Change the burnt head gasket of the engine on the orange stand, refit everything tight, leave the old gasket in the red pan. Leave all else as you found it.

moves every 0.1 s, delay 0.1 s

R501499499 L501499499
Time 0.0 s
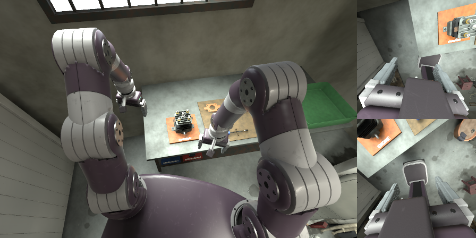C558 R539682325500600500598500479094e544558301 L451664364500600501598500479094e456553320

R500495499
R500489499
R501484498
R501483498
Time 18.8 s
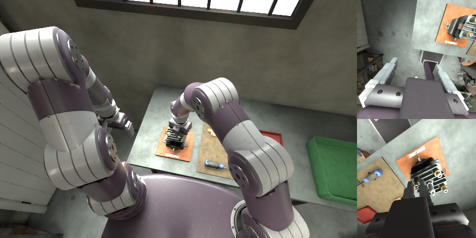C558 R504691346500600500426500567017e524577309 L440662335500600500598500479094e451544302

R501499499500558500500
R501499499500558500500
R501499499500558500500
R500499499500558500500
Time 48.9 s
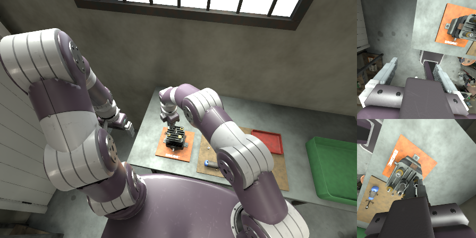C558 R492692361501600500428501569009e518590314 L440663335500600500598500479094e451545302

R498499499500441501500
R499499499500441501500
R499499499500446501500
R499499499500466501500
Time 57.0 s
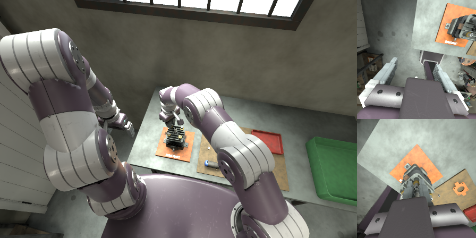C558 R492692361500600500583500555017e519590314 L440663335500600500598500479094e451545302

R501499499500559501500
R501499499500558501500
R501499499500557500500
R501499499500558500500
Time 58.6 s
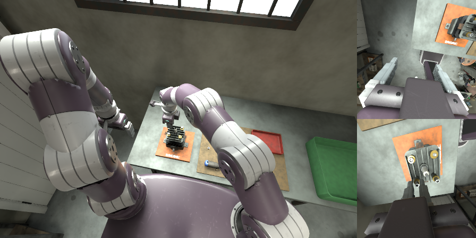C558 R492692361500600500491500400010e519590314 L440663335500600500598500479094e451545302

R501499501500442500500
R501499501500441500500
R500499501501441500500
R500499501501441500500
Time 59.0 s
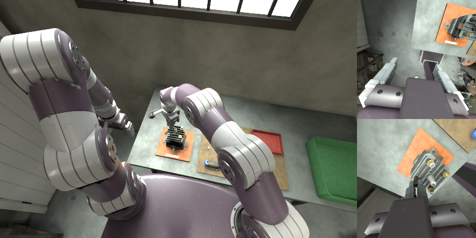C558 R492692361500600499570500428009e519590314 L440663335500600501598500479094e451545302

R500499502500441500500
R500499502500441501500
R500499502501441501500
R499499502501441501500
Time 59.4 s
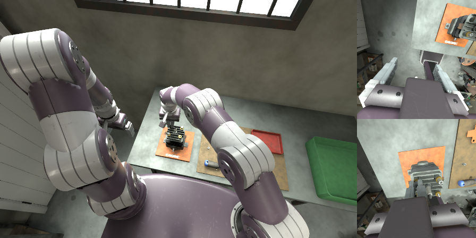C558 R492692361500600498600500508009e519590315 L440663335500600501598500479094e451545303

R499499502501441501500
R499499502501441501500
R498499502501441501500
R498499502501441501500
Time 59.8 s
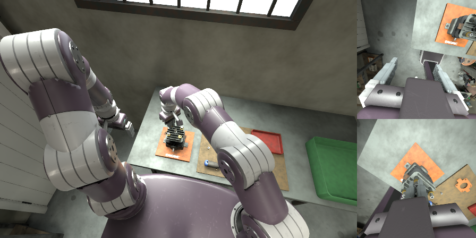C558 R492692361501600498558501581009e518591314 L440663335500600500598500479094e451545302

R498499502501441501500
R498499501501442501500
R498499501501442501500
R498499501501441501500
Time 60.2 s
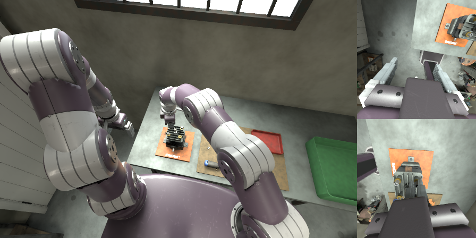C558 R492692361501600499475501597009e518591314 L440663335500600500598500479094e451545302

R498499500500441501500
R498499500500441501500
R498499500500441501500
R498499499500442501500
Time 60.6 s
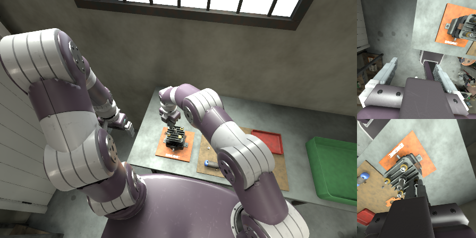C558 R492692361501600500410501543009e518590314 L440663335500600500598500479094e451545302

R498499499500441501500
R499499499500445501500
R499499499500465501500
hold
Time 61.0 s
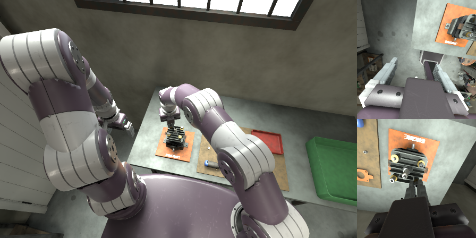C558 R492692361501600500404501472009e518590314 L440663335500600500598500479094e451545302

hold
hold
R500499499501524501510
R500499499501548501508
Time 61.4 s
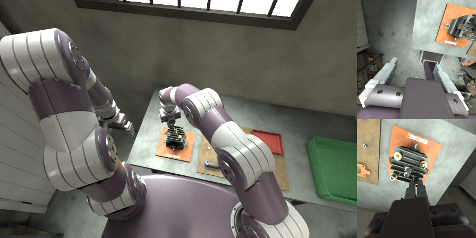C558 R492692362500600501401501484019e518590314 L440663335500600500598500479094e451545302

R500499499500558500500
R501499499499558500500
R501499498500558500500
R501499499500558500500
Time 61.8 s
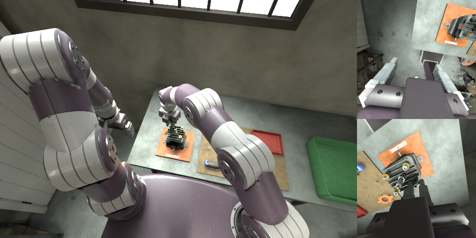C558 R492692361501600500431501572017e518590314 L440663335500600500598500479094e451545302

R501499499500559500500
R501499499500559500500
R500499498500558500500
R500499498500558500500
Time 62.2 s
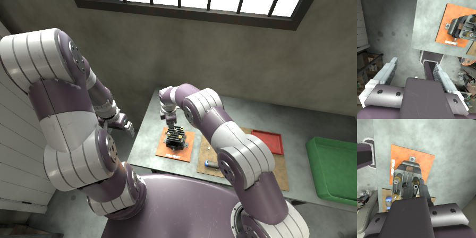C558 R492692361501600499501501600017e519590314 L440663335500600500598500479094e451545302

R501499499500557500500
R501499499500558500500
R501499499500559500500
R501499498500558500500
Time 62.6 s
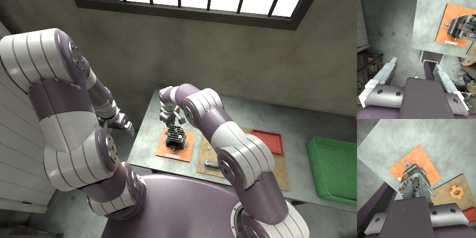C558 R492692361500600499584500555017e519591314 L440663335500600500598500479094e451545302

R500499499500558500500
R500499499501558500500
R501499499501558500500
R501499498500558501500
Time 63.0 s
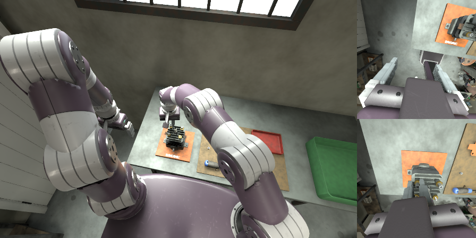C558 R492692361500600500598500482017e519590314 L440663335500600500598500479094e451545302

R501499499500558501500
R501499499500558500500
R501499499500558500500
R500499499500558500500
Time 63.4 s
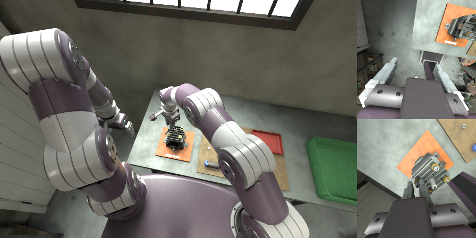C558 R492692361500600500540500408017e519590314 L440663335500600500598500479094e451545302

R501499499500558500500
R501499498501554500500
R501499499501534500500
R500499498500512500500
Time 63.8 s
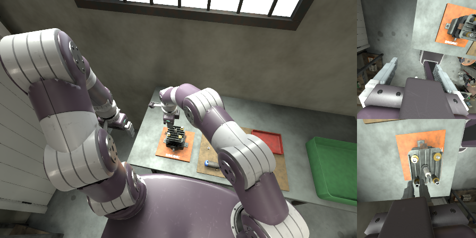C558 R492692361500600500478500402017e519590314 L440663335500600500598500479094e451545302

hold
R501499499
R501499499500496500483
R501499499500476500500
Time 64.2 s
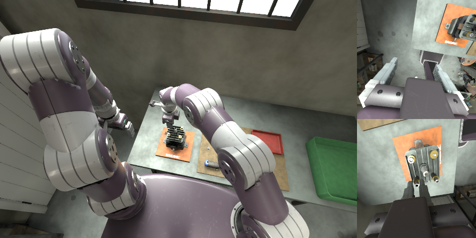C558 R492692361500600500485500401009e519590314 L440663335500600500598500479094e451545302

R501499499500454500500
R501499500501444501500
R501499500501441501500
R501499501500441500500
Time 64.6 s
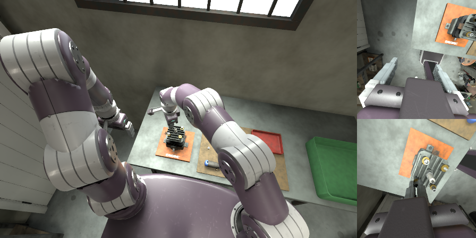C558 R492692361499600500553500415009e519590314 L440663335500600500598500479094e451545302

R501499501500441500500
R500499501501441500500
R500499502501442500500
R500499502501441501500
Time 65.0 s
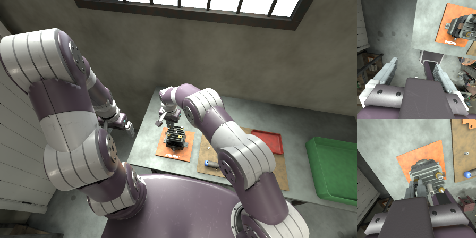C558 R492692361500600499599500486009e519590314 L440663335500600501598500479094e451545302

R499499502501441501500
R499499502501442500500
R499499502501441500500
R498499502501441501500
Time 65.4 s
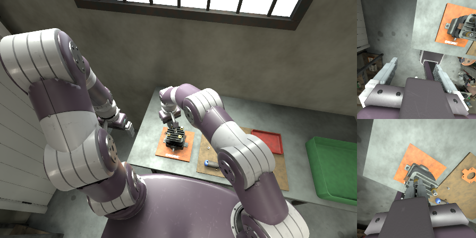C558 R492692361501600499574500567009e518590314 L440663335500600500598500479094e451545303

R498499502501441501500
R498499501501441501500
R498499501501441501500
R498499501500441501500
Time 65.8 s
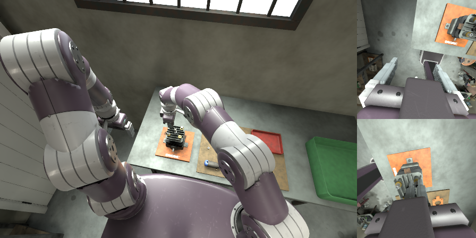C558 R492692361501600499496501600009e518590314 L440663335500600500598500479094e451545302

R498499500500441501500
R498499500501442501500
R498499500501442501500
R498498499500441501500
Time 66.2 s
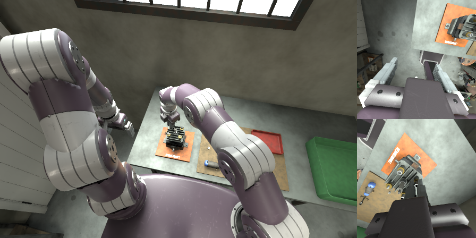C558 R492691361501600500415501553009e518590314 L440663335500600500598500479094e451545302

R498497499500440501500
R498497499500440501500
R499496499501446501500
R500496499501466501500
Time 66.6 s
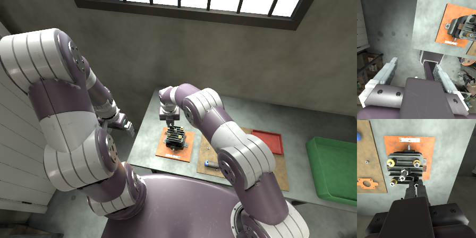C558 R492691361501600500402501481009e518589313 L440663335500600500598500479094e451545302

R500498499500487500500
hold
hold
R501488499500504501500
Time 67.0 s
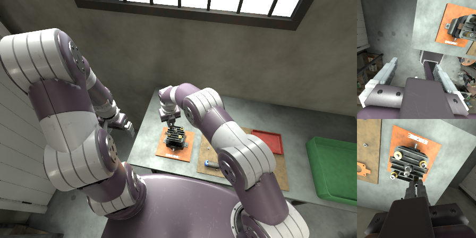C558 R492691361501600500405501470009e519590313 L440663335500600500598500479094e451545302

R503477498500510502500
R511473493500527501500
R522476487500545500500
R535487482499554500500
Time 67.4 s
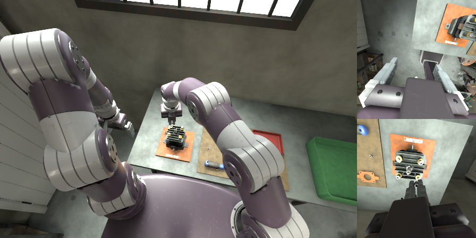C558 R496681359499600501400499508009e523579310 L440663335500600500598500479094e451545302

R543499478499556500500
R545510477499556499500
R542519478499556499500
R538528479499557499500
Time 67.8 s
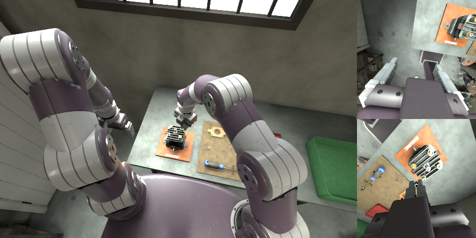C558 R514684351500600501439499579009e531573308 L440663335500600500598500479094e451545302

R535534481500556500500 L500499499
R535536482500556500500
R535536482500556500500
R535536482500556499500
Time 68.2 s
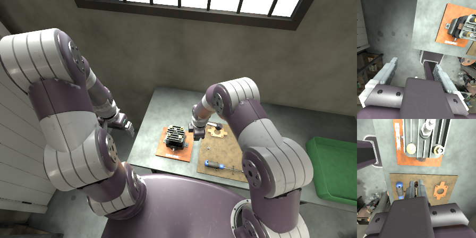C558 R529700343500600500519500598009e538580312 L440663335500600500598500479094e451545302

R534536482500556499500
R532537483500556500500
R528538485501555500500
R519539490501550499500e510532516 Le500500499
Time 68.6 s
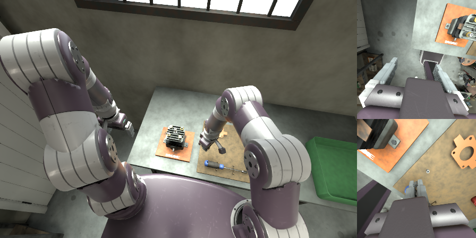C558 R542716336500600499585500552009e545591316 L440663335500600500598500479094e451545302

R509537495500543499500
R502529498501527500500
R500518499501511500500
R500508499
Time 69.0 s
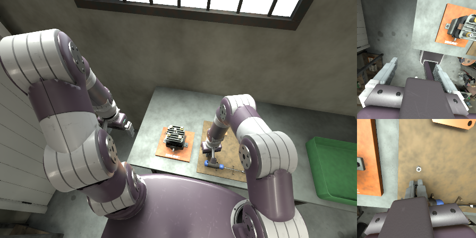C558 R544729335501600499599499511009e546603320 L440663335500600500598500479094e451545302

R500502499
hold
hold
R501500500500500500500
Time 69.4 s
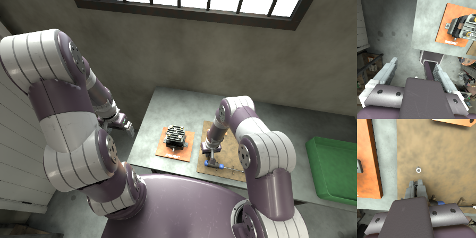C558 R544730335501600500599499511009e546603321 L440663335500600500598500479094e451545302

hold
hold
hold
R501499499500500500500
hold
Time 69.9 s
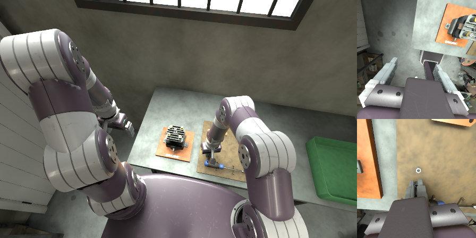C558 R544729335501600499599499510009e546603320 L440663335500600500598500479094e451545302

hold
hold
R500499499500500500511
hold
hold
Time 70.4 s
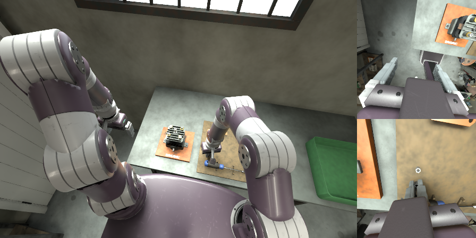C558 R544729335501600499599499510020e546603320 L440663335500600500598500479094e451545302

R500493499501501501500
R500484499501503501500
R499471500500517501500
R496458502500537501500
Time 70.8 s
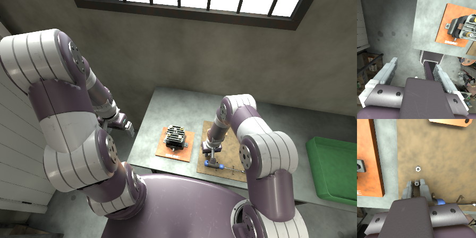C558 R544725335500600500600500505020e546596319 L440663335500600500598500479094e451545302

R488453506500550500500
R478454512499554500500
R472455516499555500500
R471456517499554501500
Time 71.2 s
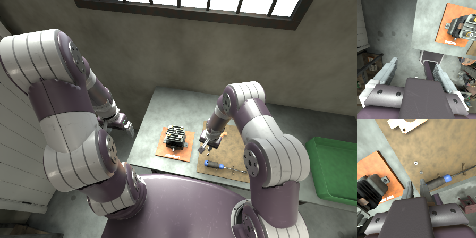C558 R537705339500600500578500438020e541580315 L440663335500600500598500479094e451545302

R470460517500554501500
R468464519500555500500
R464473521499556500500
R459484524500554501500
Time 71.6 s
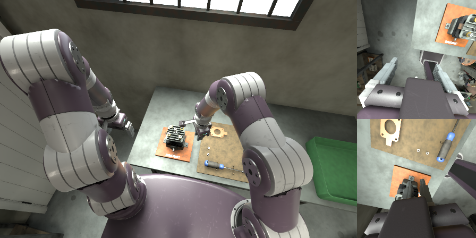C558 R524689348501600501508501400020e534573311 L440663335500600500598500479094e451545302

R460495524500552501500
R465503521500548501500
R476510514501534500500
R490515505501516500500
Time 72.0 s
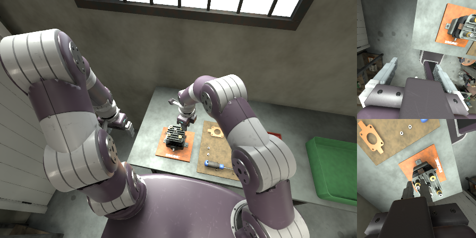C558 R508688357501600500439500421020e527580313 L440663335500600500598500479094e451545302

R499513500
hold
hold
hold
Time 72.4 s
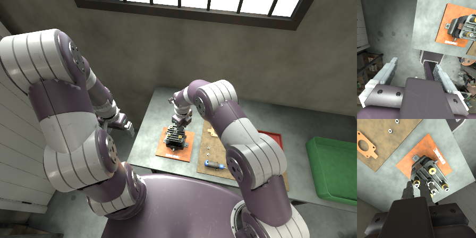C558 R506692358501600500433500426020e526583314 L440663335500600500598500479094e451545302

R500500499500496501480
R501500499500476500500
R501499499500454500500
R501499499500443500500
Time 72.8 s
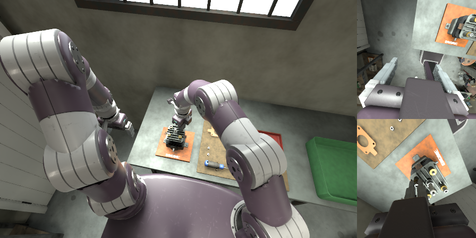C558 R507692358500600500462500407009e526583315 L440663335500600500598500479094e451545302

R502499500500441500500
R502499500501441500500
R502499500501442500500
R502499501500441500500
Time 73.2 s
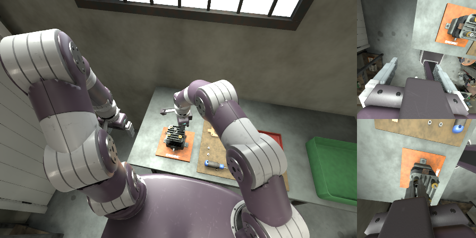C558 R507692358500600500537500407009e526583315 L440663335500600500598500479094e451545302

R502499501500441500500
R501499501501442500500
R501499501501441500500
R501499502501441500500
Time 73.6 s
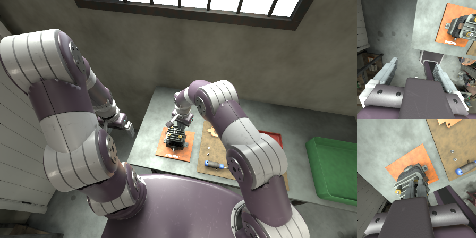C558 R507692358500600499598500479009e526583315 L440663335500600500598500479094e451545302

R501499502501441500500
R500499502501442500500
R500499502501442500500
R500499501500442500500
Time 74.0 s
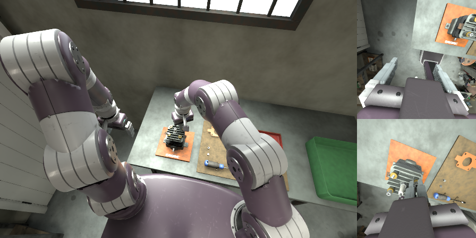C558 R507692358500600499585500552009e526583315 L440663335500600500598500479094e451545302

R499499501500442500500
R499499501501441501500
R499499500501442501500
R499499500501442500500
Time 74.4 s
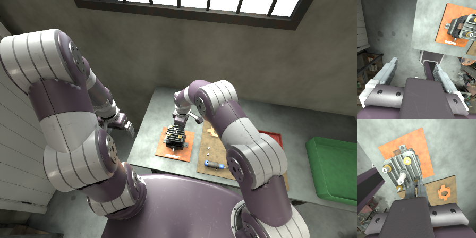C558 R507692358500600499515501599009e526583315 L440663335500600500598500479094e451545302

R499499500500441500500
R499499499500441500500
R499499499500442501500
R499499498500442501500
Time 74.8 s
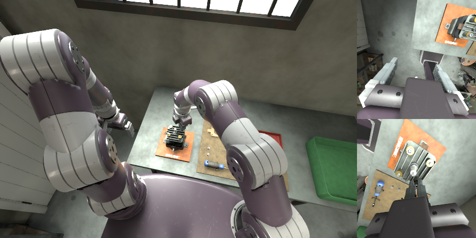C558 R507692358501600499434501575009e526583314 L440663335500600500598500479094e451545302

R499499498500442500500
R500499498500441500500
R500499498500445500500
R500499498500466501500
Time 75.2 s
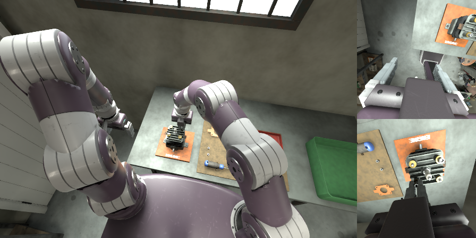C558 R507692358501600500400501498009e526583314 L440663335500600500598500479094e451545301

R501499498500488501500
R501499498500498500500
hold
hold
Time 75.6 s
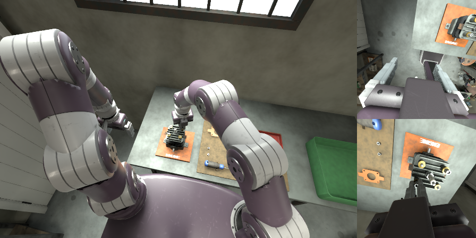C558 R507692358500600500402500478009e526583314 L440663335500600500598500479094e451545301

R501499497500525500510
R501499497500549500508
R501499497500558500500
R500499499500558500500
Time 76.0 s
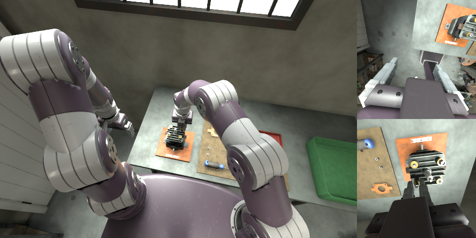C558 R507692358500600500410500544017e526583314 L440663335500600500598500479094e451545302

R500499500500558500500
R501499500500558500500
R501499499500558500500
R501499498500558500500
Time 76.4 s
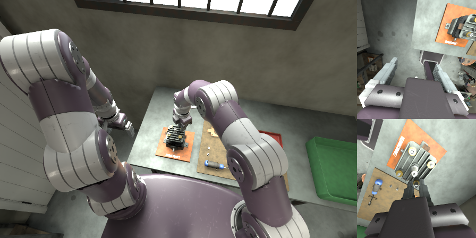C558 R507692358500600500476500597017e526583314 L440663335500600500598500479094e451545302

R501499498500558500500
R501499499500559500500
R500499499500559500500
R500499499500558500500
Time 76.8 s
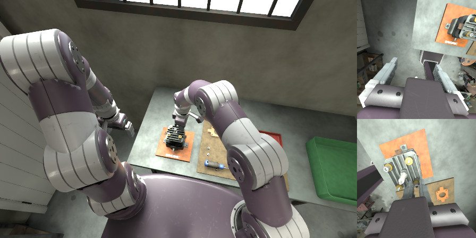C558 R507692358500600499550500586017e526583314 L440663335500600500598500479094e451545302

R501499499500557500500
R501499499500558501500
R501499499500558501500
R501499499500558500500
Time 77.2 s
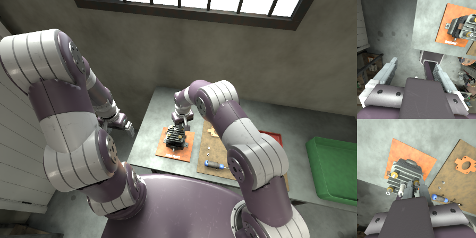C558 R507692358499600499598501517017e526583314 L440663335500600500598500479094e451545302

R501499499500558500500
R500499499500558500500
R500499499500559500500
R501499499501558500500
